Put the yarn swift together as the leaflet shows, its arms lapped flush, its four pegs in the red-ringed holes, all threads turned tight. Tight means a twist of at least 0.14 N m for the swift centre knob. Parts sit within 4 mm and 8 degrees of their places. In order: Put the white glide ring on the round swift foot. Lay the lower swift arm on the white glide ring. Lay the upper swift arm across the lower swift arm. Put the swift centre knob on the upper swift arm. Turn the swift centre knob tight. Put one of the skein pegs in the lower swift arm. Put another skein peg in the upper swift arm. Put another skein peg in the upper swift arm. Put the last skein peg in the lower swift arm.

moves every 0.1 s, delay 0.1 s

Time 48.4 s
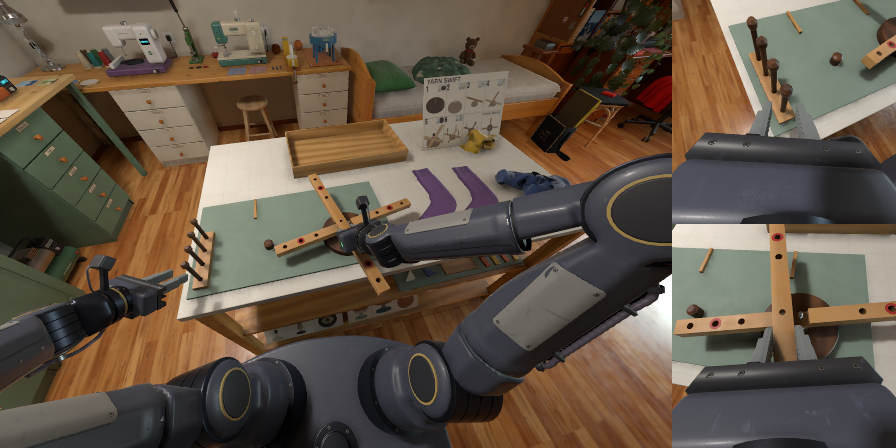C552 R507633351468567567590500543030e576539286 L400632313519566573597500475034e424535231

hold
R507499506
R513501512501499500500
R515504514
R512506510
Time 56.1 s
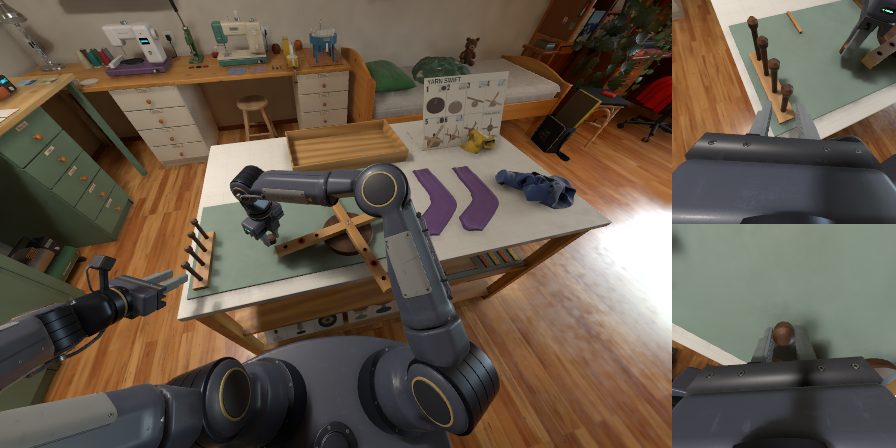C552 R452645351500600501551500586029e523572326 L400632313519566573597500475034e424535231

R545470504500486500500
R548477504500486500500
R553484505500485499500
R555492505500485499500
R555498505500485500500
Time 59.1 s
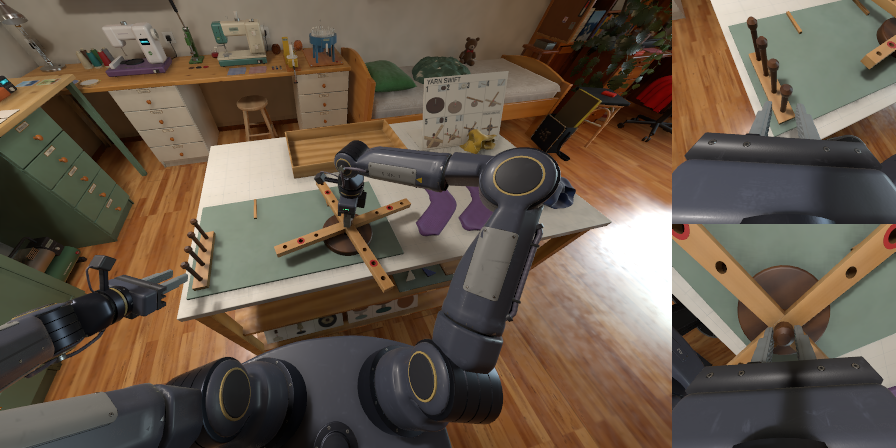C552 R510638363500600500532500595029e572560319 L400632313518566573597500475034e424535231

R500501499500552500500
R500501499500553501500
R500501499500553501500
R500501500500552500500
R500501500500553501500
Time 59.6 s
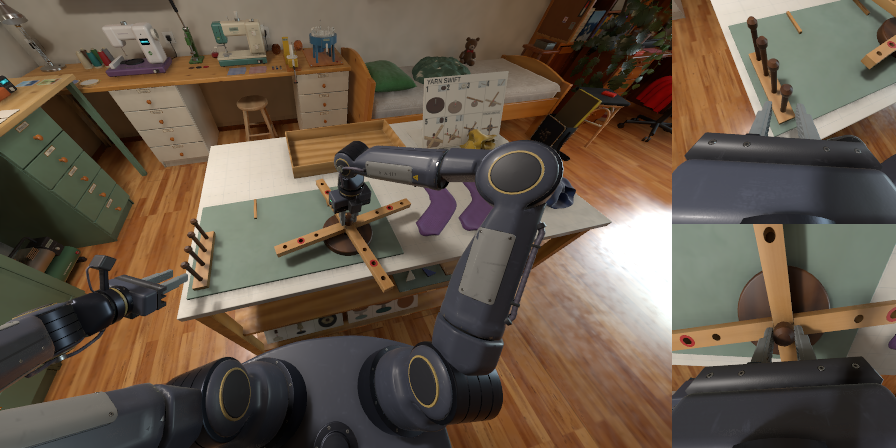C552 R510638363500600501596500529029e567555315 L400632313518566573597500475034e424535231

R500501500500553501500
R500501500500553501500
R500501500500553501500
R500501500500554501500
R500501500500553501500
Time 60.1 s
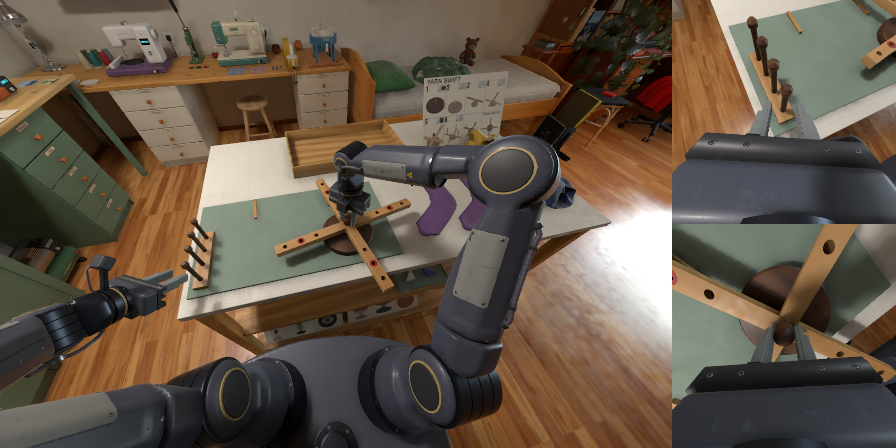C552 R510638363500600500578500438029e562551312 L400632313518566573597500475034e424535231

R500501500500553501500
R500501500500552501500
R500501500500553500500e495498498
R500501500500549500500
R500501500500532501500
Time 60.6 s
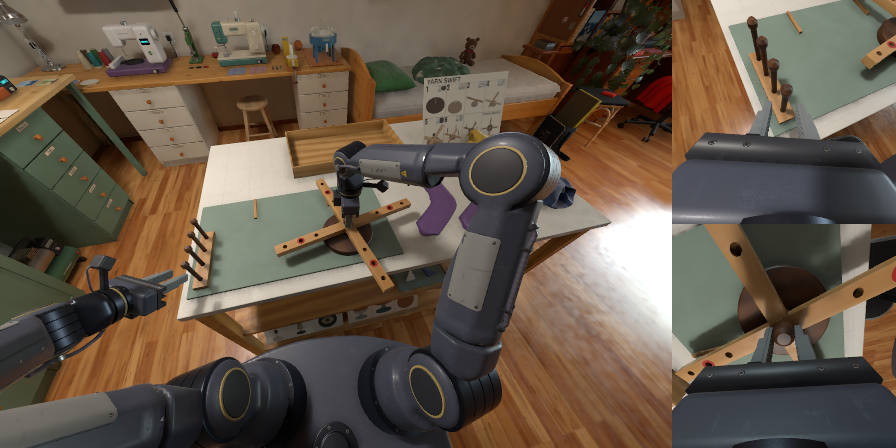C552 R509638363500600500494500400029e557548309 L400632313519566573597500475034e424535231

hold
hold
hold
R500501499500500500511
hold
hold
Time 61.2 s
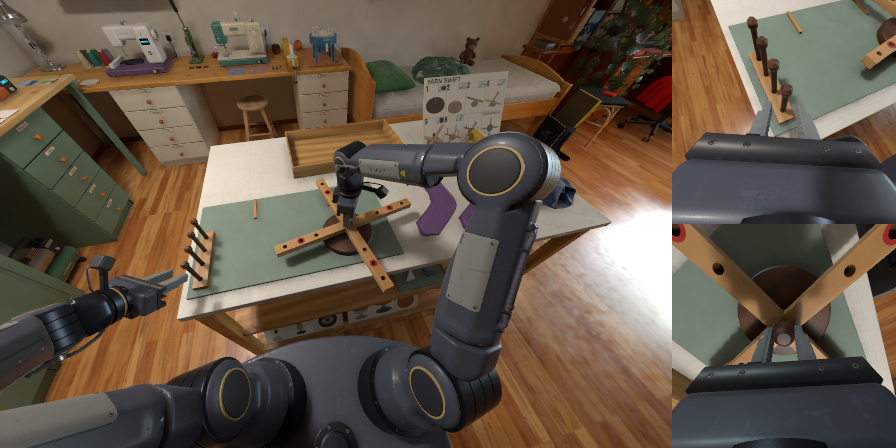C552 R509638363500600500476500403029e556547309 L400632313518566573597500475034e424535231

hold
R501499500
hold
R501499499500488500500
R501499499500467500500
R501499499500450500500
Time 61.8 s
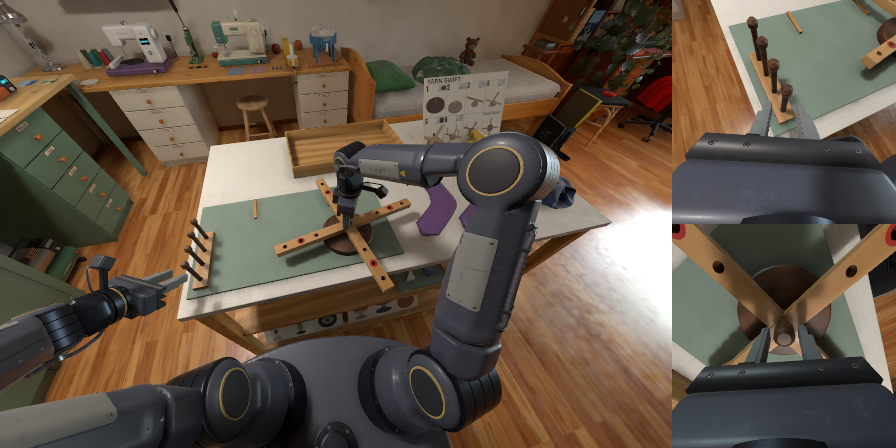C552 R509639363500600500482500402040e557548309 L400632313519566573597500475034e424535231

R501500499501445500500
R500500499501445500500
R500500499500444500500
R500499499500445500500
R501499499500445500500
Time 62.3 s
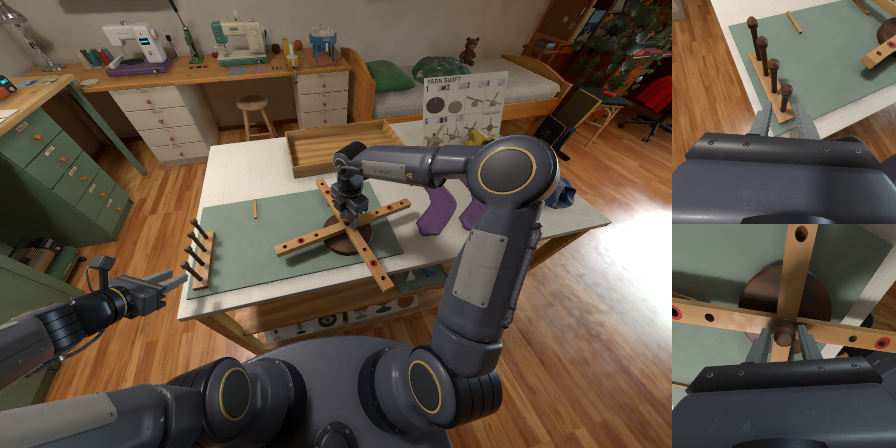C552 R509639363500600500571500430040e562551312 L400632313519566573597500475034e424535231

R501499499500444500500
R501500499500445500500
R500500499501445500500
R501500499501444500500
R501499499500445500500
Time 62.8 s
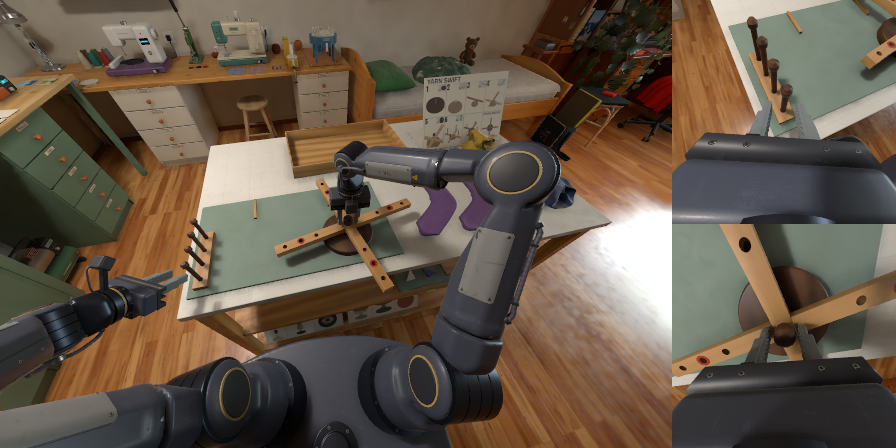C552 R509639363500600500597500523040e568556316 L400632313519566573597500475034e424535231

R500499500500445500500
R500499500500444500500
R500500499500445500500
R501500499500445500500
R501500499501444500500
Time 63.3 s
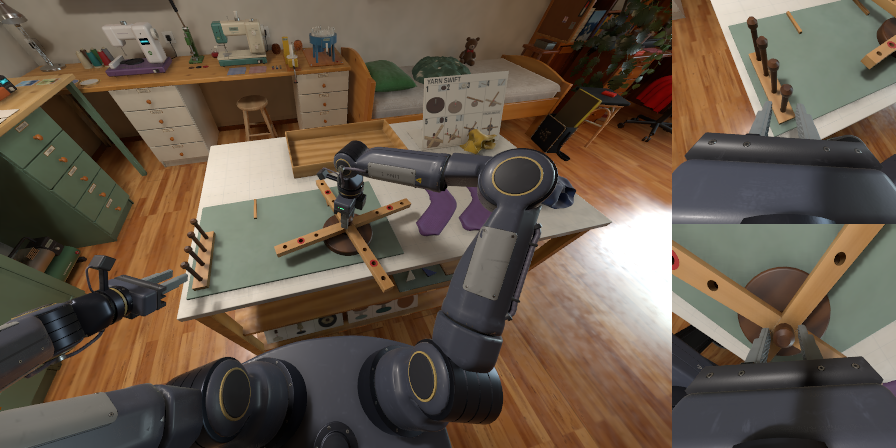C552 R509639363500600500533500595040e572562319 L400632313519566573597500475034e424535231

R501499499501444500500
R500499499500444500500
R500500499500445500500
R500500499500445500500
R501500499500446499500
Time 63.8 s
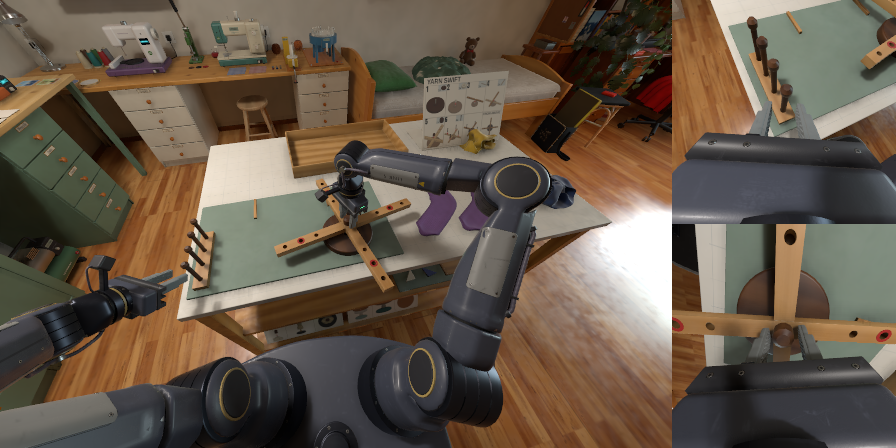C552 R509639363499600500436499577040e576568323 L400632313519566573597500475034e424535231

R501499499501445500500
R500499499501445500500
R501499499500445500500
R500500499500455499500
R501500500500478500500
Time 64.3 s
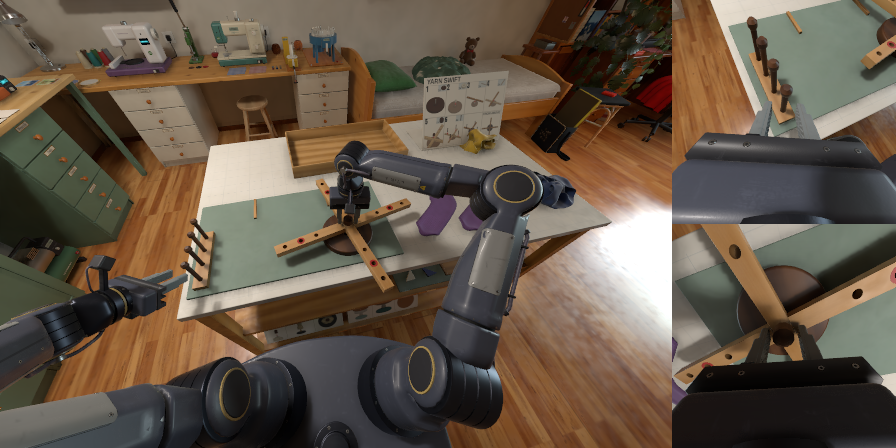C552 R509639363499600500401499487040e579575326 L400632313519566573597500475034e424535231

R500500499500494500500
hold
R500499499500501500460
hold
hold
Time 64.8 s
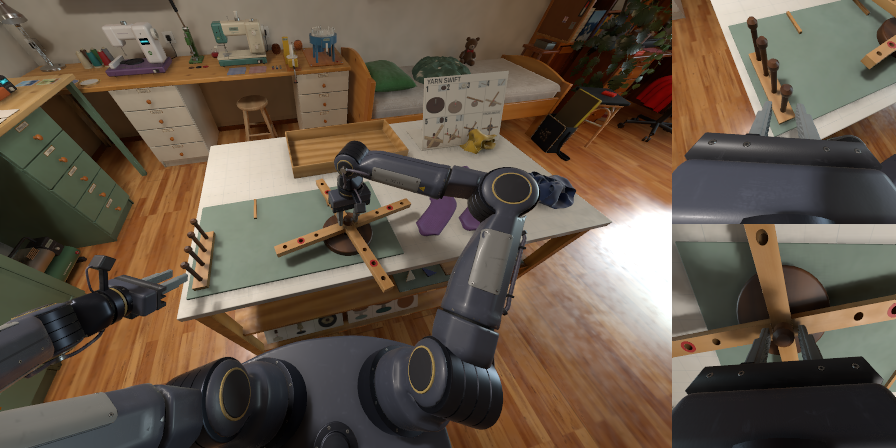C552 R509639363500600500405500468040e579576327 L400632313519566573597500475034e424535231

hold
hold
hold
R500499499500511500500
R500500499500532500500e498496499
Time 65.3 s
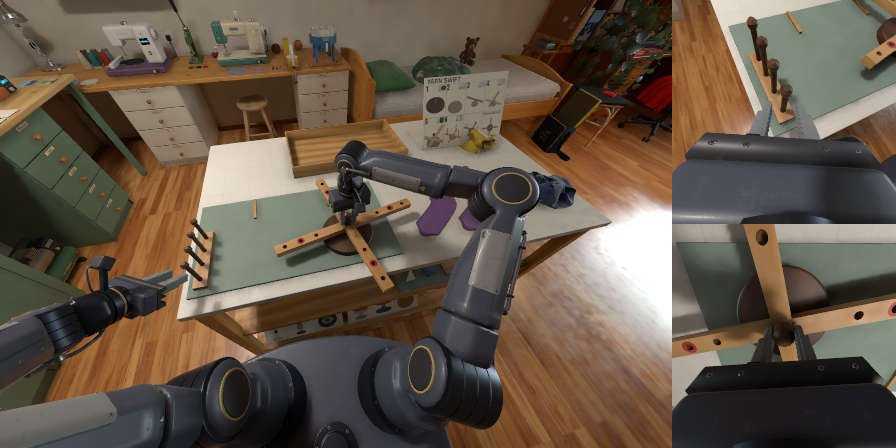C552 R509639363500600500405500469029e579576326 L400632313518566573597500475034e424535231

R500500499500548500500
R500500499500553500500
R500500499500554500500
R499500499500554500500
R499500499500554500500
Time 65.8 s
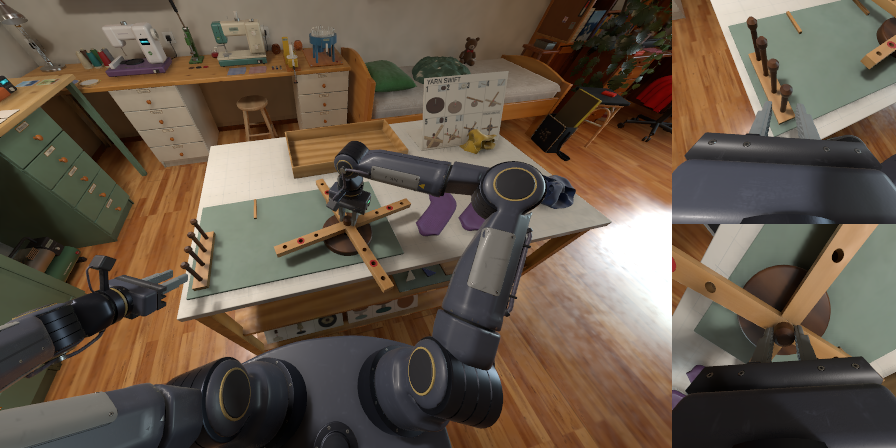C552 R510639363500600500416500554029e577571324 L400632313518566573597500475034e424535231

R499500499500553501500
R499500499500554501500
R499500499500555500500
R499500499500554501500
R499500499500552501500
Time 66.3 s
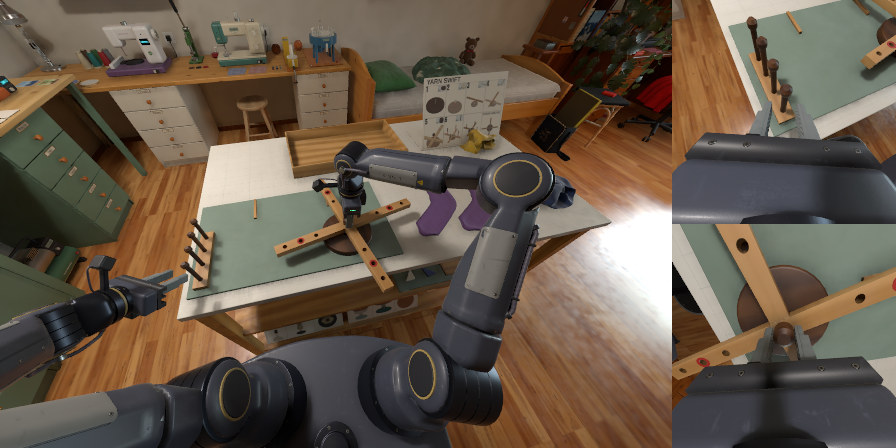C552 R510639363500600500498500600029e574564321 L400632313518566573597500475034e424535231

R499500500500553501500
R499500500500553500500
R499500500500554500500
R499500500500554501500
R499500500500553501500
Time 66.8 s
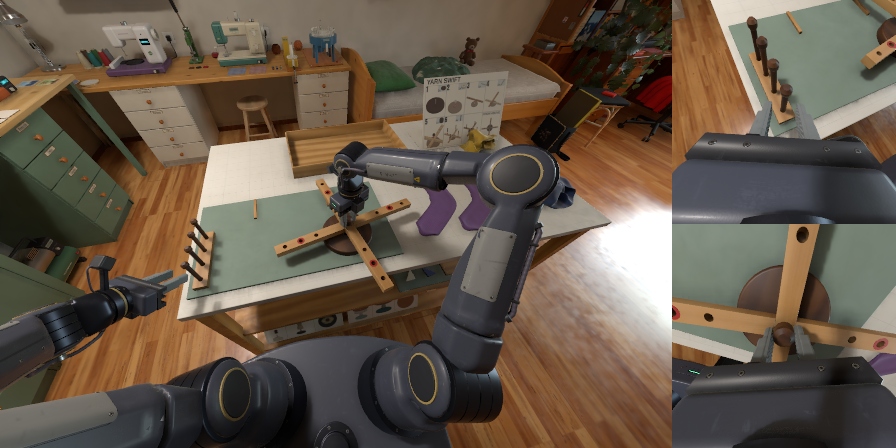C552 R510639363500600500582500557029e570558318 L400632313518566573597500475034e424535232

R499500500500553501500
R499500500500553501500
R500500500500553501500
R500500500500554501500
R500500500500554500500
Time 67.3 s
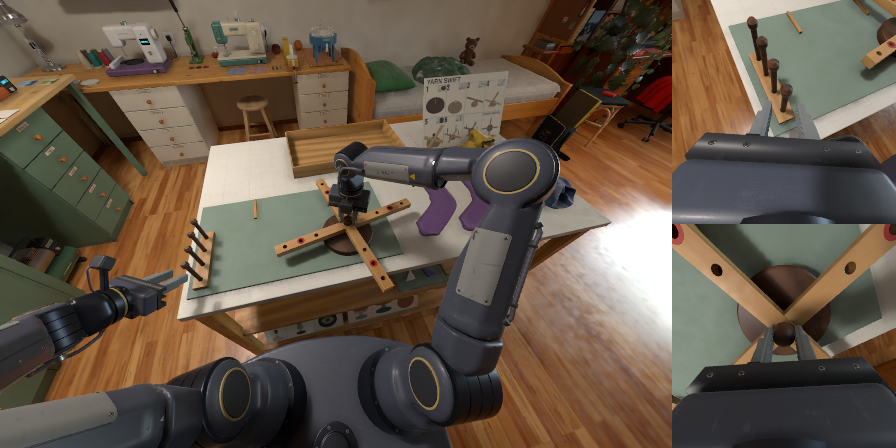C552 R510639362500600500593500464029e565553314 L400632313518566573597500475034e424535231

R500500500500554500500
R500500500500555501500
R500500500500553500500
R500500500500554500500
R500500500500554500500
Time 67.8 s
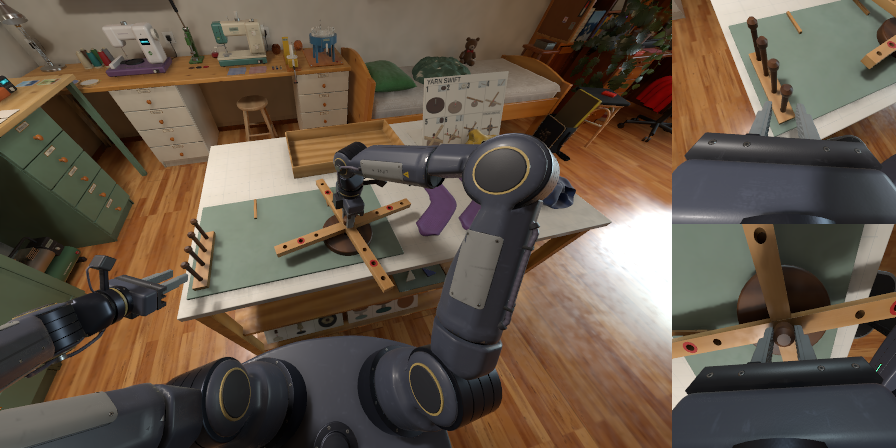C552 R509639363500600500521500402029e559549311 L400632313518566573597500475034e424535231

R501500500500554500500
R501500500500542500500
R501500499500521500500
hold
hold
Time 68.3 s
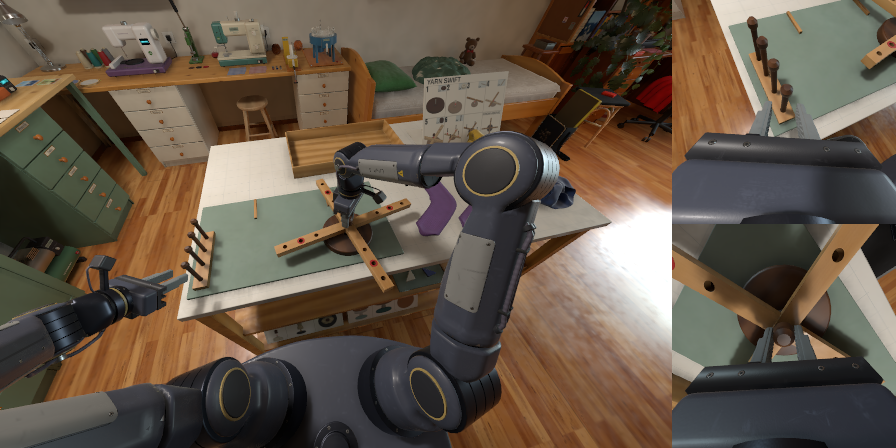C552 R509639363500600500455500411029e555547308 L400632313519566573597500475034e424535231

R500500499500500500511
hold
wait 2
R501499499
hold
R501499499500496500500
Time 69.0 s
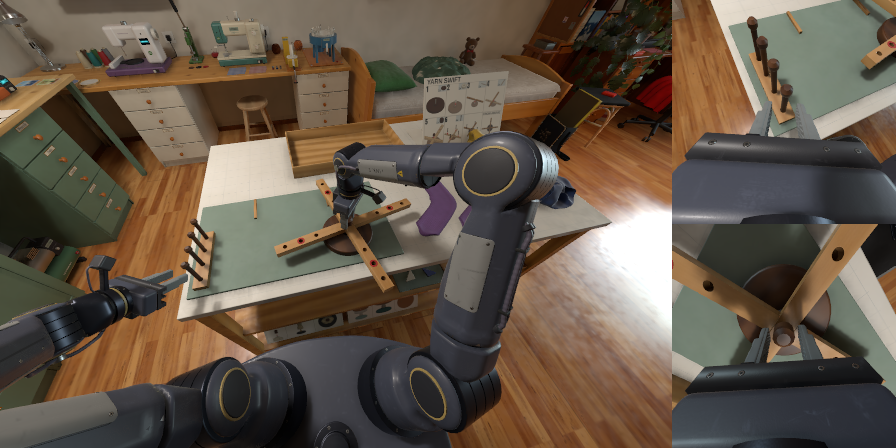C552 R509639363500600500455500411040e555547308 L400632313519566573597500475034e424535231

R501500499500478500500
R501500500501459500500
R500499499501449500500
R500499499500446500500
R501500499500447500500
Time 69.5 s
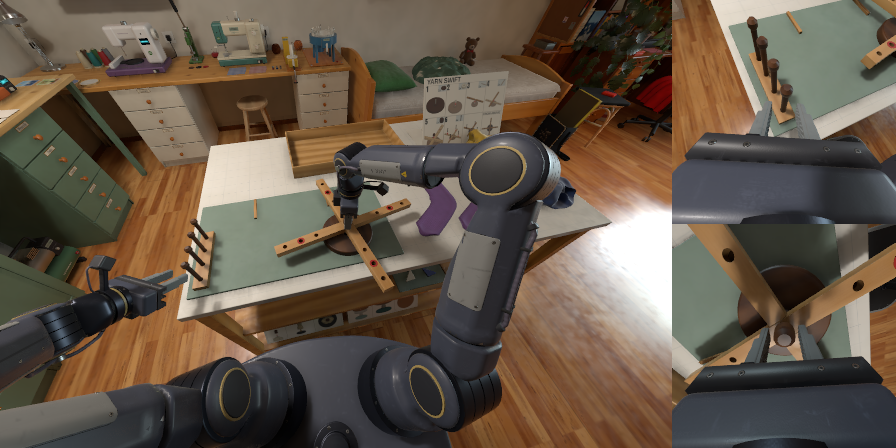C552 R509639363500600501504501400040e558548310 L400632313519566573597500475034e424535231

R501500500500447500500
R500499499500447500500
R500499499501447500500
R501499499501447500500
R501500499500446500500
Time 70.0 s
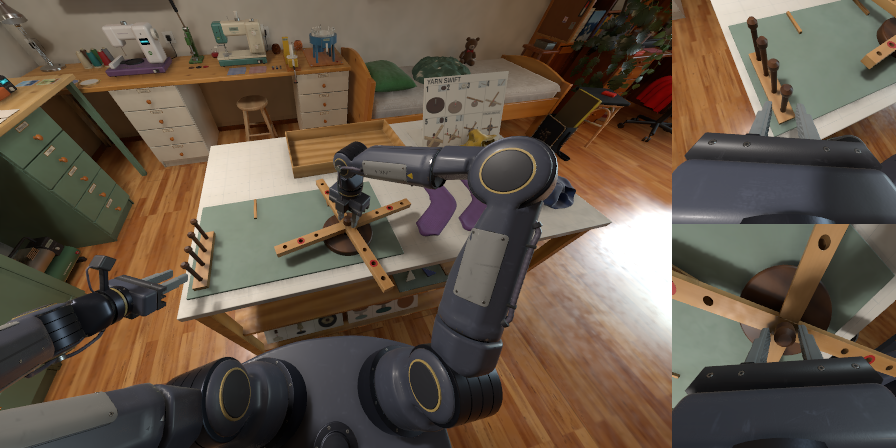C552 R509639363500600500585501447040e564552313 L400632313519566573597500475034e424535231

R501500499500446500500
R501500499500447500500
R500499499501447500500
R500499500501447500500
R501500499500447500500
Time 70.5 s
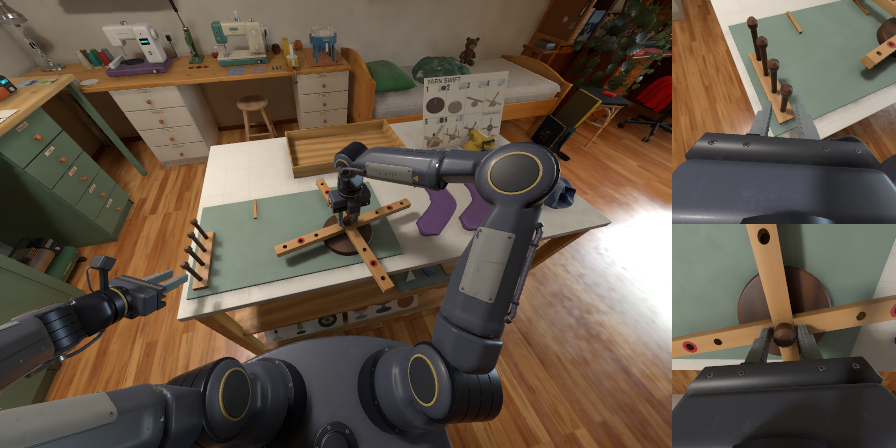C552 R509639363500600500591500541040e569557316 L400632313519566573597500475034e424535231

R501500499500447500500
R500500499500447500500
R500499499500446500500
R501499499500446500500
R501499499501447500500
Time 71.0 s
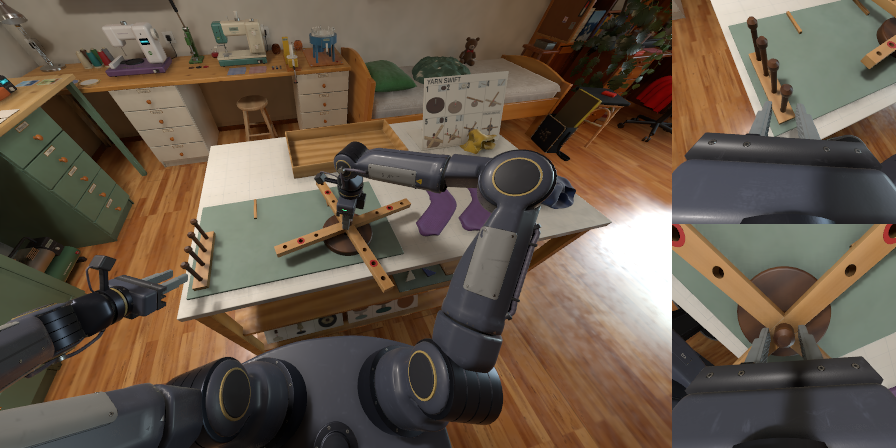C552 R509639363500600500517500599040e573563320 L400632313519566573597500475034e424535231

R501500500501448500500
R500500499500447500500
R500500499500446500500
R500499499500447500500
R501499499501447499500e505516508
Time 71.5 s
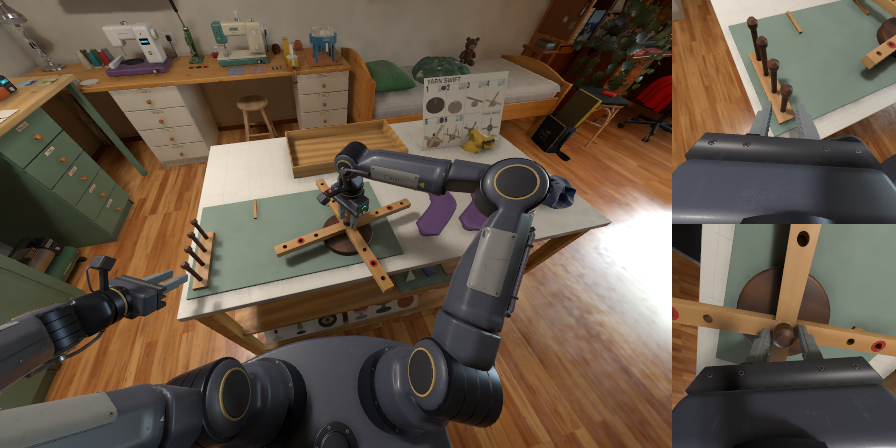C552 R509639363499600500427499569040e577569323 L400632313519566573597500475034e424535231

R501500499501446499500
R501500499500447500500
R500499499500450500500
R500499500500468500500
R500500499500487500500
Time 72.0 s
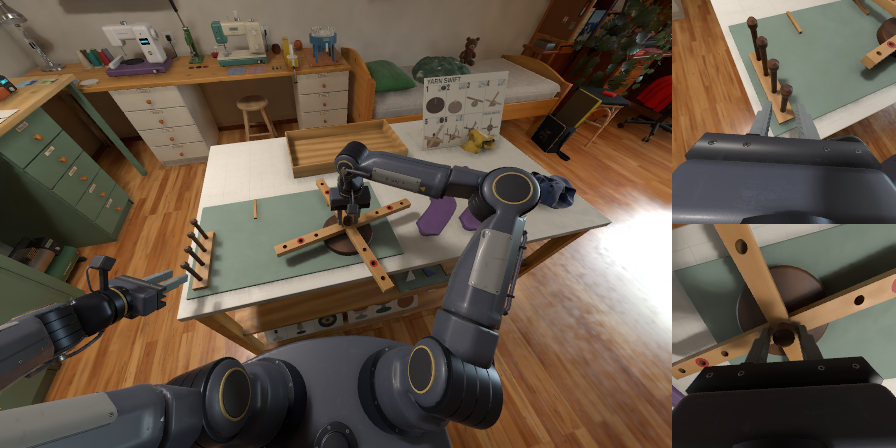C552 R509639363499600500402500481040e579576326 L400632313519566573597500475034e424535231

hold
R501499499500500500460
hold
hold
hold
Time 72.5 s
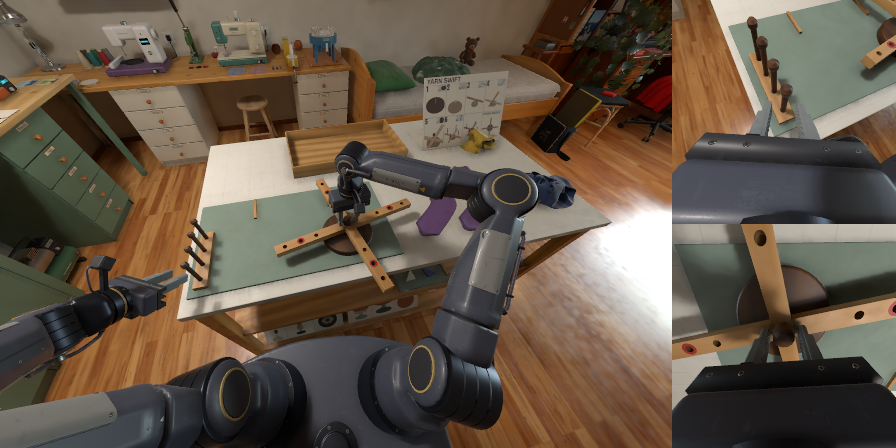C552 R509639363499600500405499469034e579577327 L400632313518566573597500475034e424535231

hold
hold
R500500499500504500500
R500500499500522500500
R500500499500542500500
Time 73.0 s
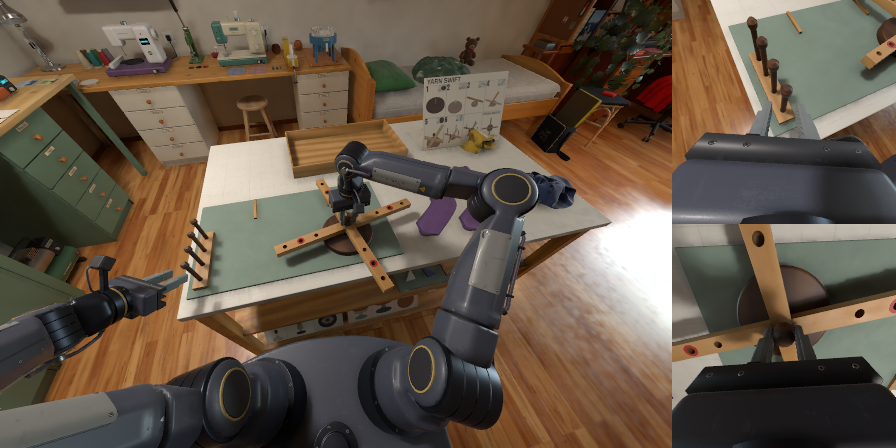C552 R509639363500600500403500475029e579577327 L400632313518566573597500475034e424535231

R500500499500552500500
R500500499500554500500
R500500499500554500500
R500500499500554500500
R500500499500554500500
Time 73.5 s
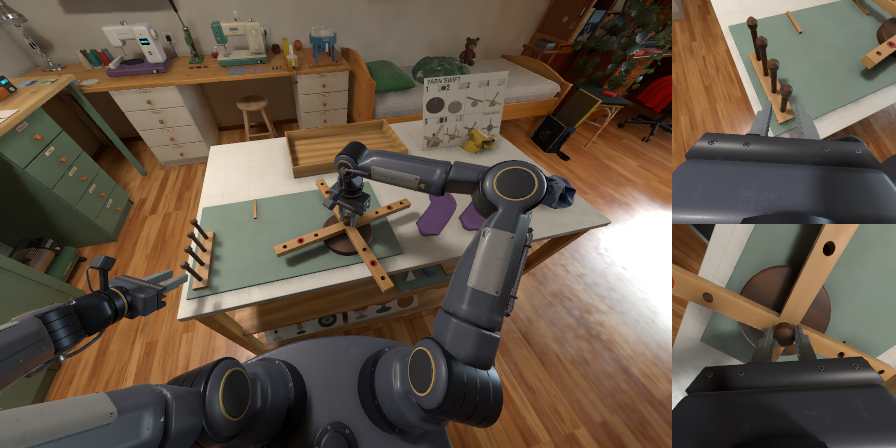C552 R509639363500600500422500563029e577570324 L400632313518566573597500475034e424535231

R500500499500555501500
R500500499500553501500
R500500499500554500500
R499500499500553500500
R499500499500554501500
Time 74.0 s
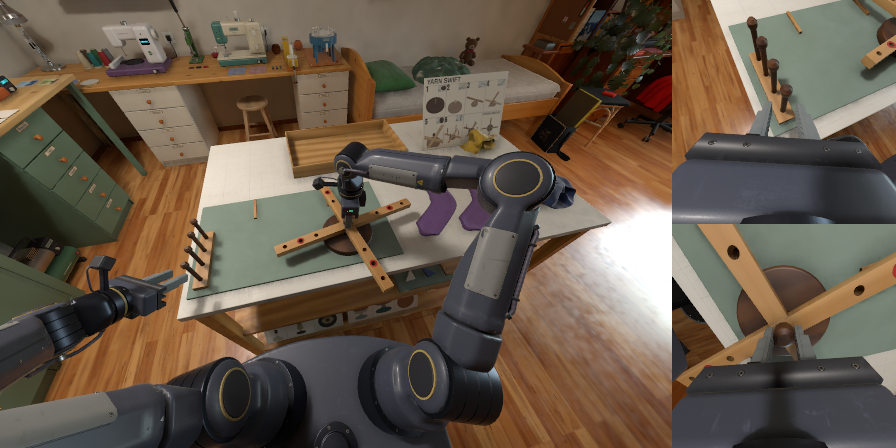C552 R510639363500600501510499599029e574563321 L400632313518566573597500475034e424535231

R499500500500553501500
R500500500500553501500
R500500500500554501500
R500500500500554501500
R500500500500554501500
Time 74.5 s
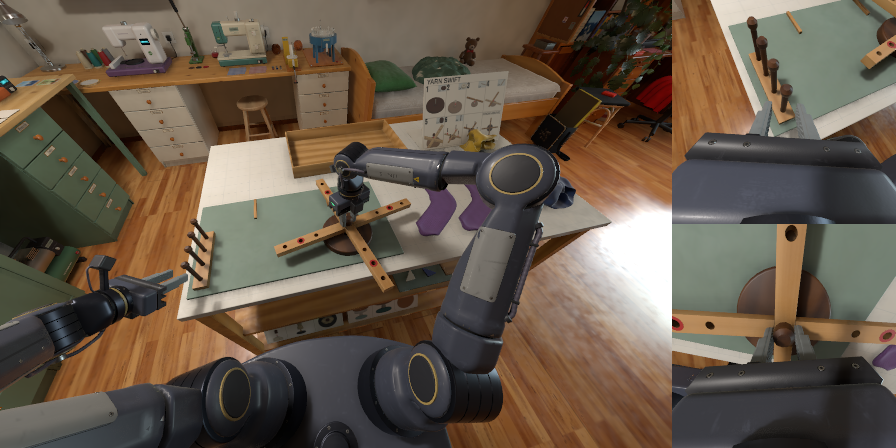C552 R510639363500600500588500547029e569558317 L400632313518566573597500475034e424535231

R500500500500554501500
R500500500500554501500
R500500500500553501500
R500500500500553501500
R500500500500555501500
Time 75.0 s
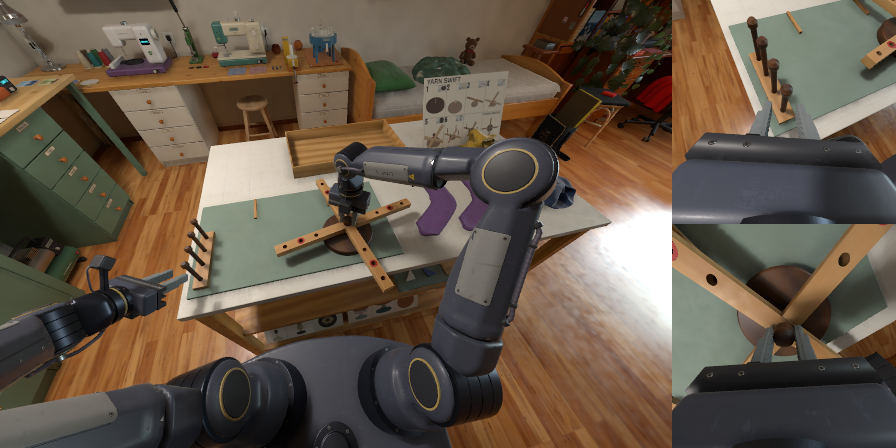C552 R510639363500600500588500453029e564553314 L400632313518566573597500475034e424535231

R500500500500553501500
R500500500500553501500
R500500500500554500500
R500500500500554500500
R500500500500555500500
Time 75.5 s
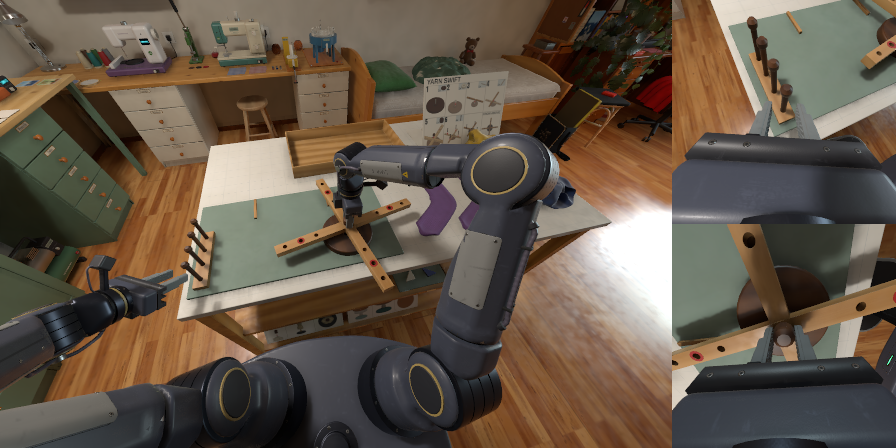C552 R509639363500600500510500401029e559549311 L400632313518566573597500475034e424535231

R500500500500551500500
R500500499500531501500
R500500499500512501500
hold
R500500499500500500500
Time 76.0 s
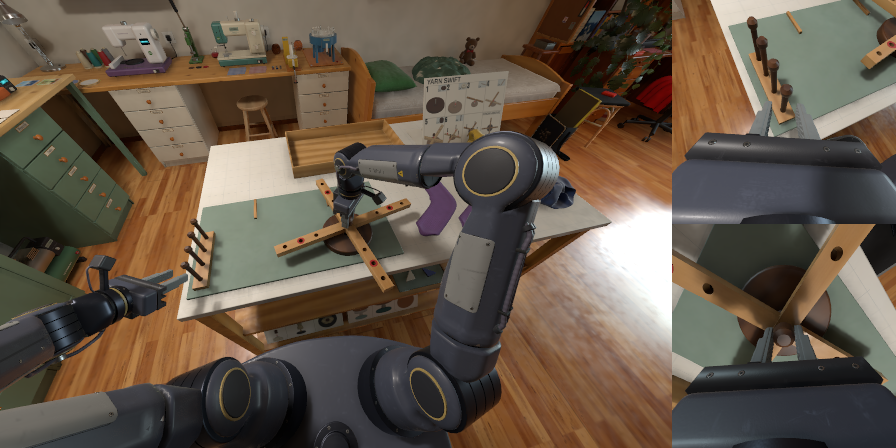C552 R509639363500600500453500412029e555547308 L400632313519566573597500475034e424535231

hold
R500500499500500500511
hold
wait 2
R501499499500496500500
R501499499500478500500
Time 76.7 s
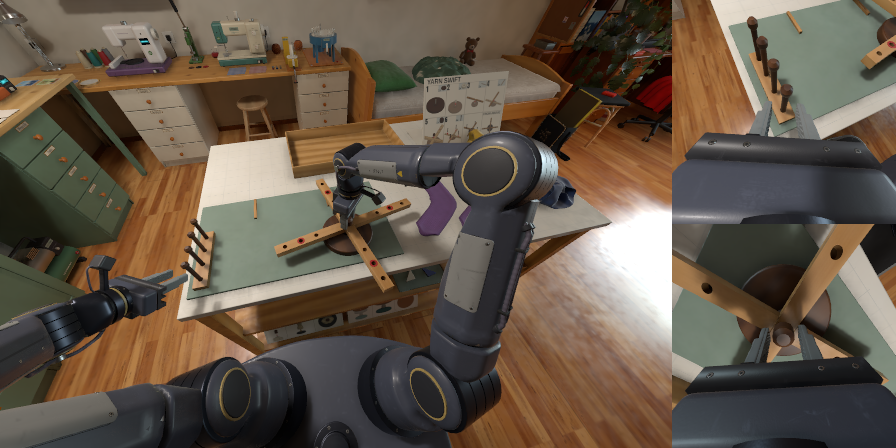C552 R509640363500600500453500412040e555547308 L400632313519566573597500475034e424535231

R501499500500458500500
R501500500500448500500
R501500499501447500500
R501499499501446500500
R501499499500446500500
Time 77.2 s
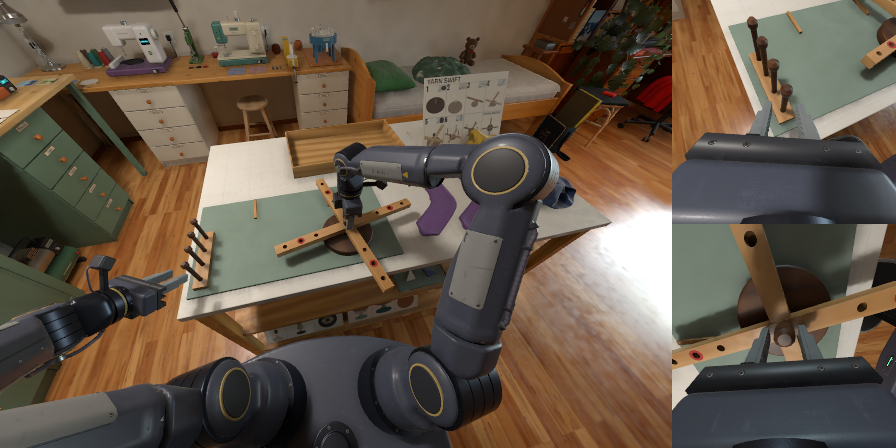C552 R509640363500600501531501405040e559549311 L400632313519566573597500475034e424535231

R501500499500447500500
R500500499500446500500
R500499499500446500500
R500499499501446500500
R501500499501447500500
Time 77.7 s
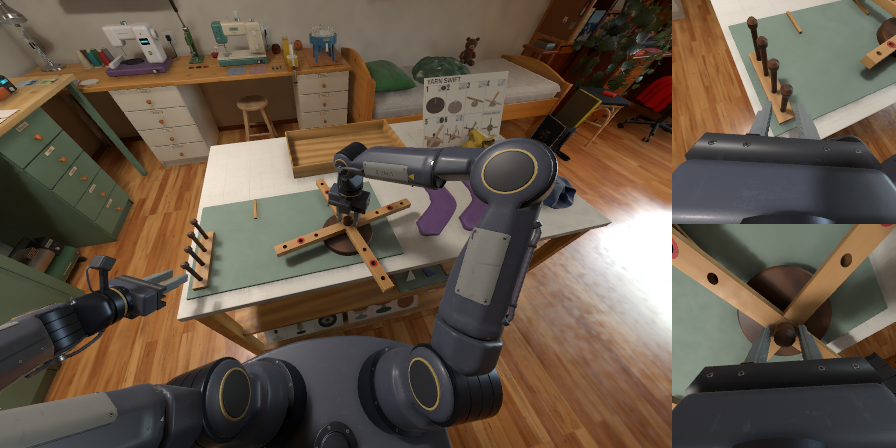C552 R509639363500600500596500473040e565553314 L400632313519566573597500475034e424535231

R501500499500447500500
R501499500500446500500
R500499499500446500500
R500500499500446500500
R501500499500447500500
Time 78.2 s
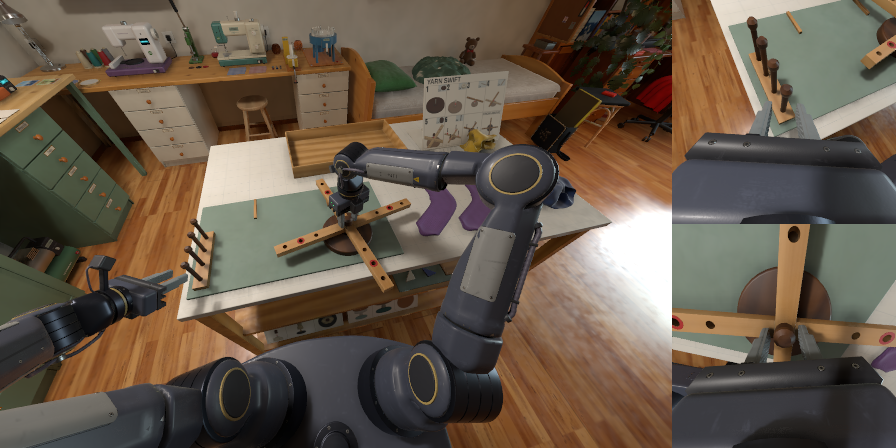C552 R509639363500600500576500565040e570558317 L400632313519566573597500475034e424535231

R501499499500446500500
R501499499501447500500
R500500500501447500500
R500500499500446500500
R501499499500447500500e508516508
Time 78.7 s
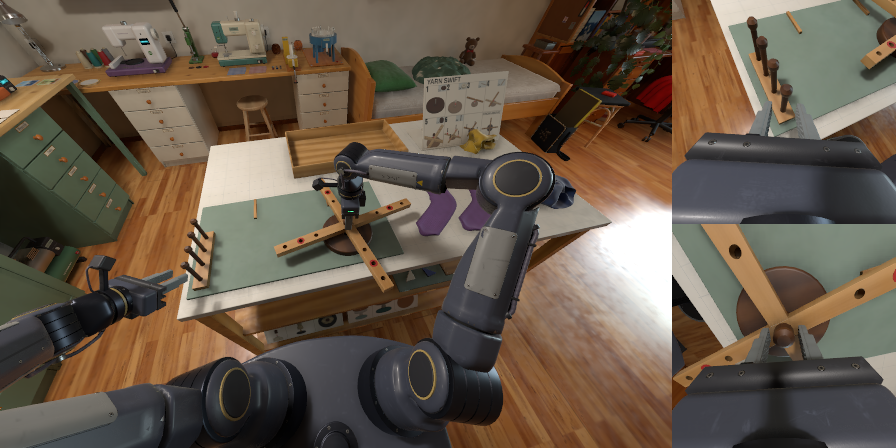C552 R509640363500600501488499599040e574564321 L400632313519566573597500475034e424535231

R501499499500447500500
R501500499500446500500
R500500499500446500500
R500500499500447500500
R500499500501446500500
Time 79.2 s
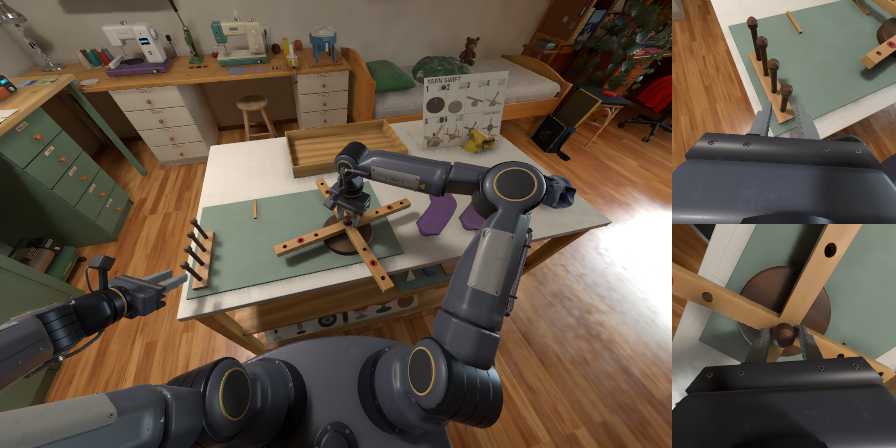C552 R509639363499600500411499546040e577571324 L400632313518566573597500475034e424535231

R500499499501446500500
R500499499500449499500
R501500499500468499500
hold
hold
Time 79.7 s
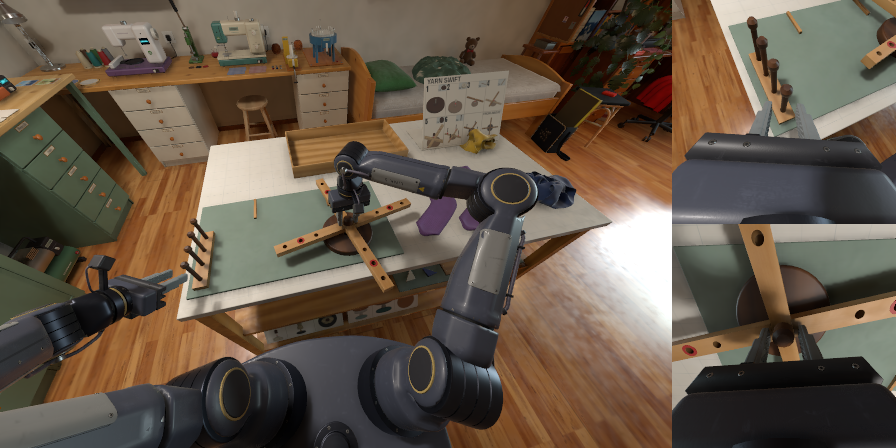C552 R509639363500600500405500470040e579577327 L400632313519566573597500475034e424535231

R500499499500500500460
hold
hold
hold
hold
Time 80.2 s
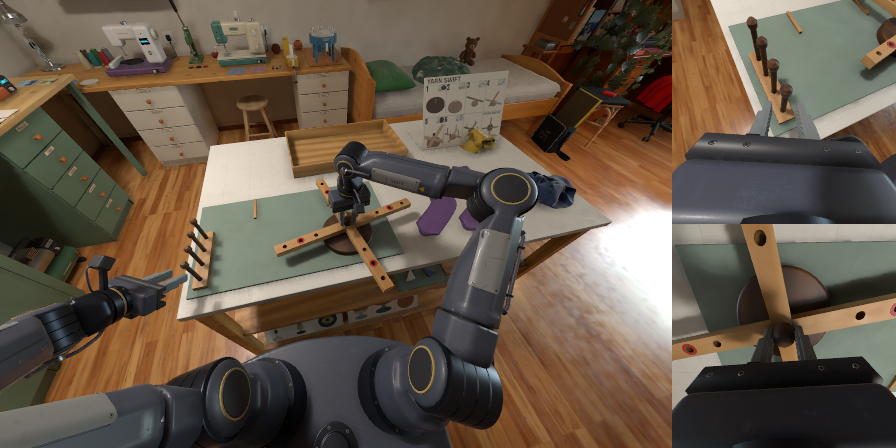C552 R509639363500600500405500470029e579577327 L400632313518566573597500475034e424535231

hold
R500499499500504501500
R500499499500522501500
R500500499500542500500
R500500499500552500500
R500500499500554501500
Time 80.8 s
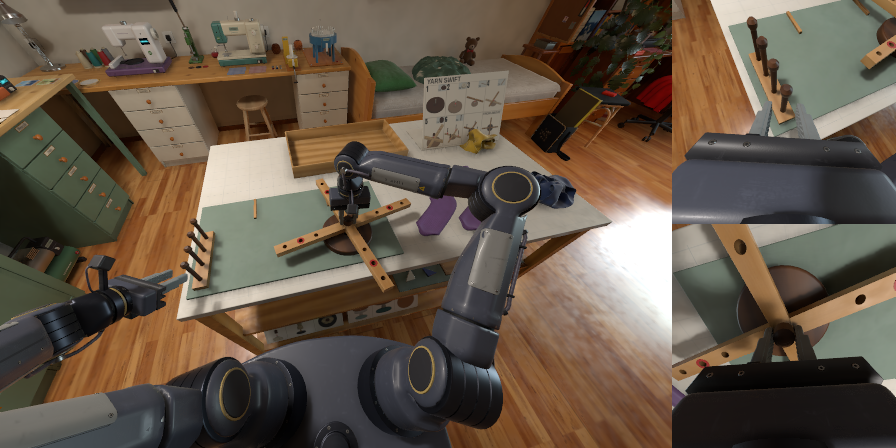C552 R509639363500600500400500500029e578574326 L400632313518566573597500475034e424535231

R500500499500553501500e497490496
R500500499500553500500
R500500499500553500500
R500500499500554501500
R500500499500553501500
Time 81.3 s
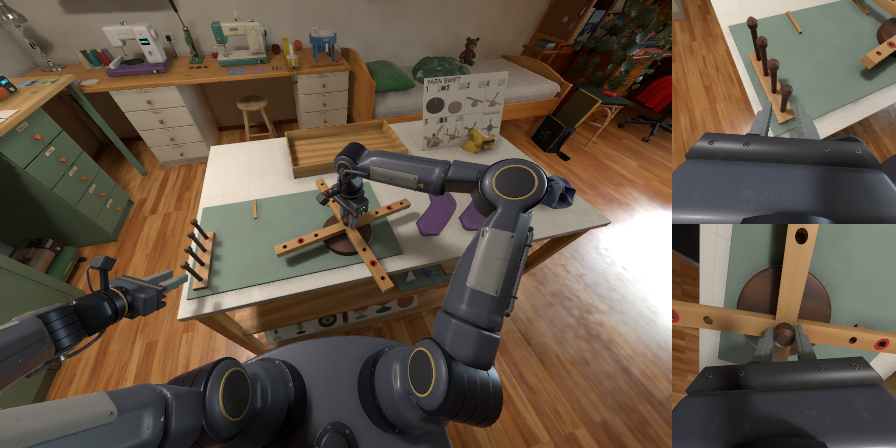C552 R509640363500600500445500583029e576568323 L400632313518566573597500475034e424535231

R500500499500553500500
R500500499500554500500
R500500499500555500500
R500500499500554500500
R500500500500554501500
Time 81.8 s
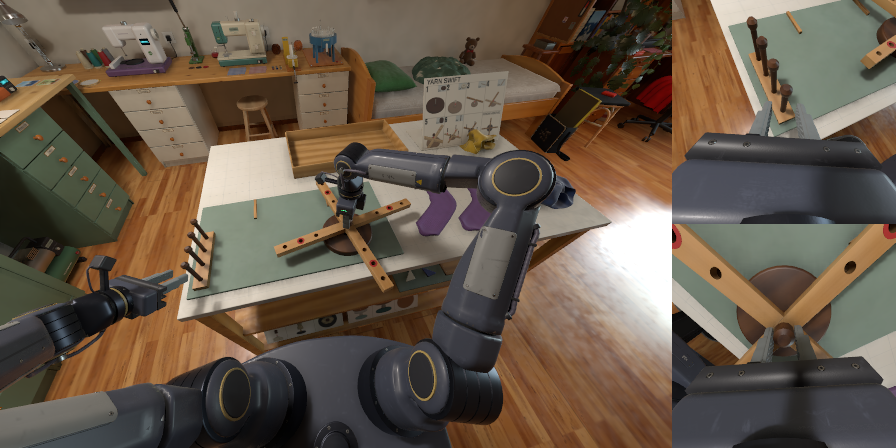C552 R510640363500600500538500593029e572562320 L400632313518566573597500475034e424535231

R500500500500554501500
R500500500500554500500
R500500500500554500500
R500500500500554501500
R500500500500553501500
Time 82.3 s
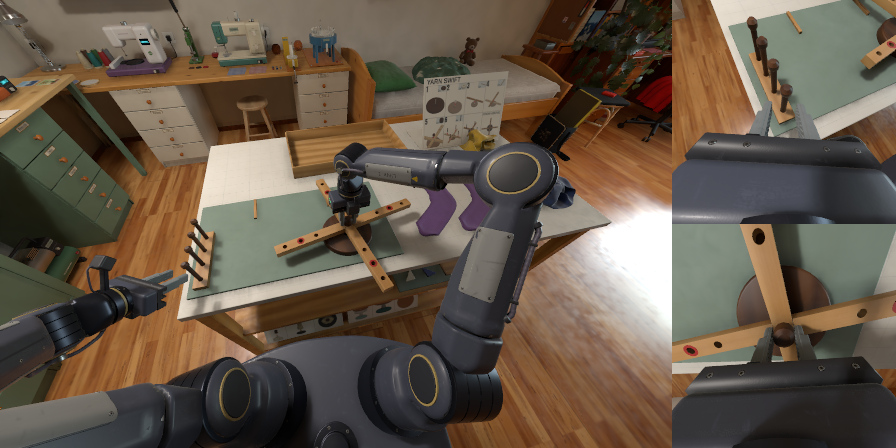C552 R509640363500600500598500519029e567556316 L400632313518566573597500475034e424535232

R500500500500554500500
R500500500500554500500
R500500500500554501500
R500500500500554501500
R500500500500554500500
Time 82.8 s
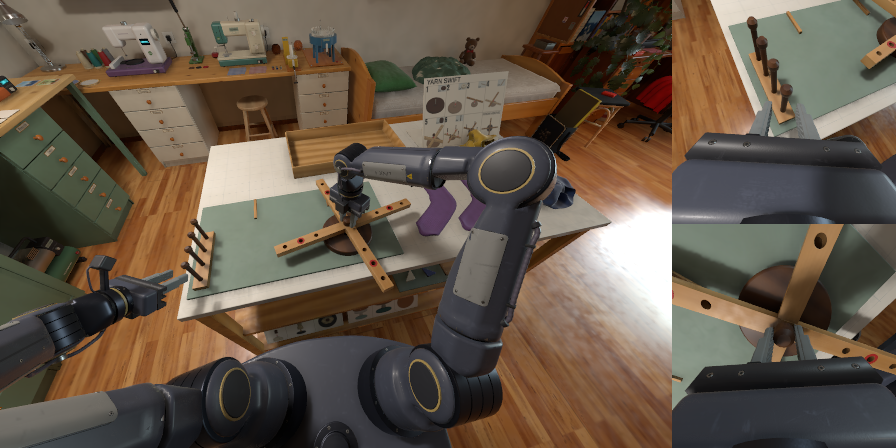C552 R509640363500600500571500429029e562552313 L400632313518566573597500475034e424535232

R500500500500554500500
R500500500500554500500
R500500499500553500500
R500500499500550500500
R500500499500531500500
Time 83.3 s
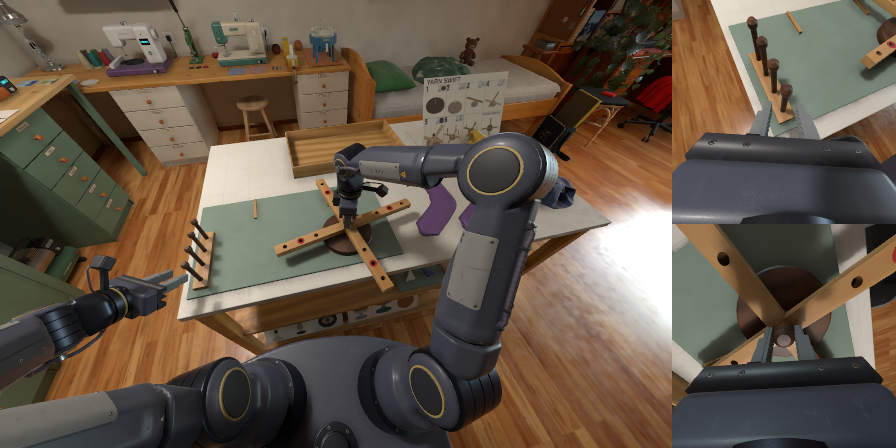C552 R509640363500600500480500402029e557548310 L400632313518566573597500475034e424535232

R500500499500512501500
hold
R500500499500500500500
hold
hold
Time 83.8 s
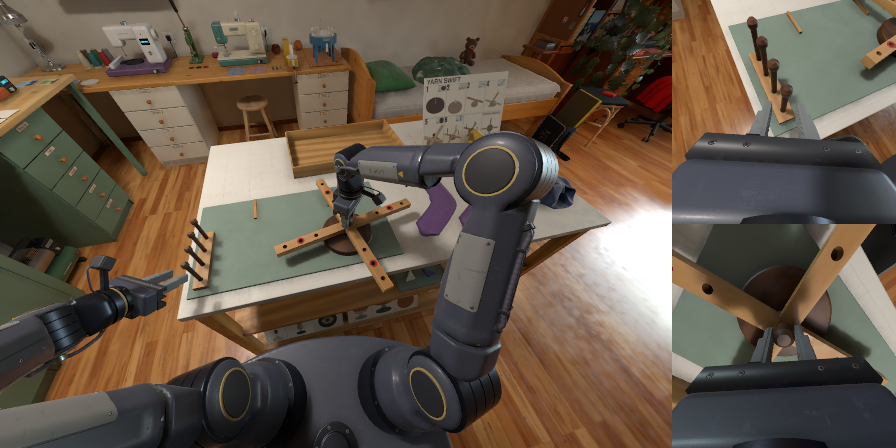C552 R509640363500600500453500412029e555547309 L400632313519566573597500475034e424535231

R500500499500500500511
hold
hold
hold
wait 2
R501499499500496500500
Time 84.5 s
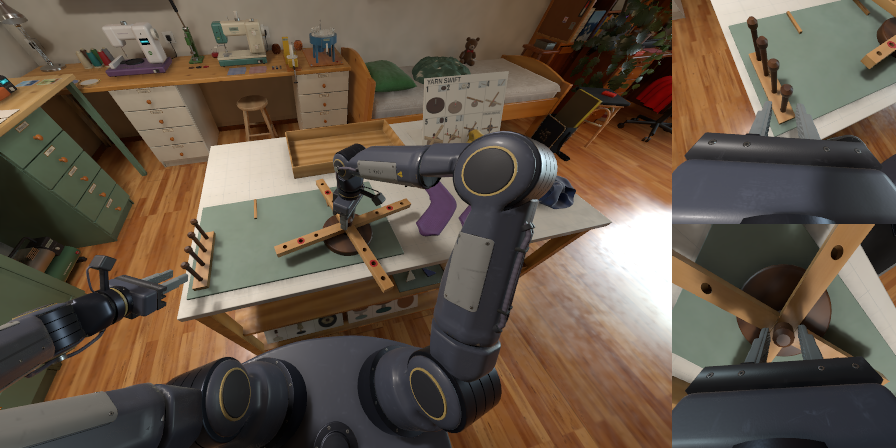C552 R509640363500600500453500412040e555547309 L400632313519566573597500475034e424535231

R501499500500478500500
R501499500500458500500
R501499499500448500500
R501500499501447500500
R501500499501447500500
